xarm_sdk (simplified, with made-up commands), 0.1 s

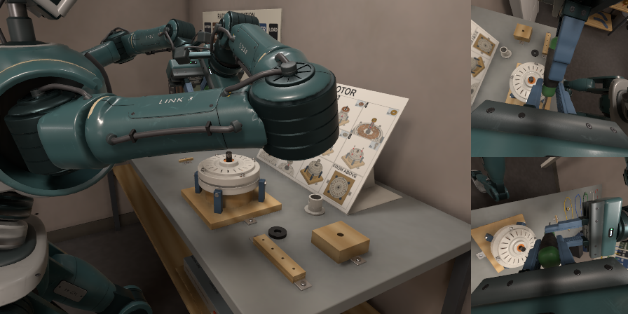R 360 -9 267, -1 71 -70, 0 70 71, 29. L 362 22 244, -2 -65 -76, -100 1 1, 26. Base. Camera 50 -731 436, 44 82 -36, 88 -47 0
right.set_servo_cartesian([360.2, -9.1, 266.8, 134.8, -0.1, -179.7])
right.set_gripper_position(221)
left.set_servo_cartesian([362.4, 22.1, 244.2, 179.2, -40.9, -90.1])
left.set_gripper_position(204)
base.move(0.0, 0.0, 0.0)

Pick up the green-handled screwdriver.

right.set_servo_cartesian([360.2, -9.1, 267.1, 134.7, -0.1, -179.7])
right.set_gripper_position(10)
left.set_servo_cartesian([362.3, 22.0, 244.4, 179.2, -40.9, -90.1])
left.set_gripper_position(374)
base.move(0.0, 0.2, 0.0)
